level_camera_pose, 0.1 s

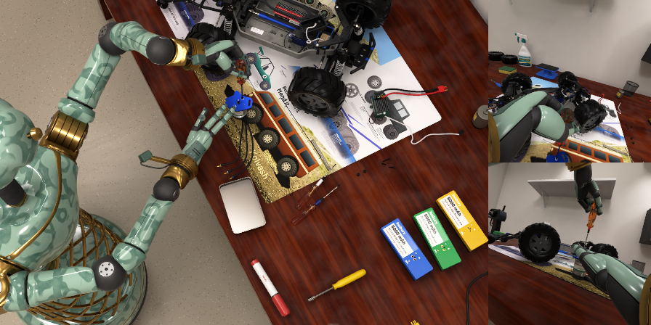R -128 1668 730, 2 69 73, 76 -48 44, 25, tips 46 87 63, 22 120 81, 4 129 85. L -22 1483 773, 66 61 -44, -46 -14 -88, 0, tips 13 -35 103, 15 -42 104, 6 -39 51. Camera 2443, -2 93 36, 100 2 0
R468917433502569573576452544025t500500500i500500500m500500500 L494871443566561456454486412000t500500500i500500500m500500500

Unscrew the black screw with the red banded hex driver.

R468917433501569573576452544023m499497503 L495871444572560467469485406000t505469481i505525484m500501502
